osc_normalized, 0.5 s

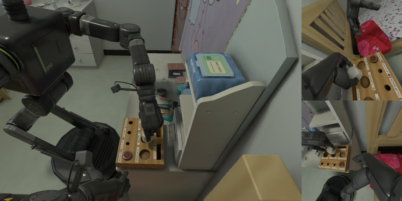R 446 -351 164, -41 67 -62, 87 7 -49, 96, tips 15 -12 123, 21 106 124, 4 106 125, -13 107 122, -28 104 102. L 525 -177 120, -1 0 -100, -42 91 1, 22, tips 15 -20 124, 15 -71 126, 7 -45 63, -10 -43 56, -22 -42 51. Base. Camera 608 -510 639, -14 69 -71, 98 20 0

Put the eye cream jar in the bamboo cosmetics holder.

[0.000, -0.002, -0.001, 0.000, 0.000, 0.000, -1.00, 0.000, 0.000, 0.000, 0.000, 0.000, 0.000, 0.000, 0.000, 0.000, 0.000, 0.000, 0.000, 0.000, 0.000, 0.000, 0.003, -0.245, -0.182, 0.000, 0.000, 0.000, 0.85, 0.000, 0.000, 0.000, 0.000, 0.000, 0.000, 0.000, 0.000, 0.000, 0.000, 0.000, 0.000, 0.000, 0.000, 0.000, 0.000, 0.000, 0.000]
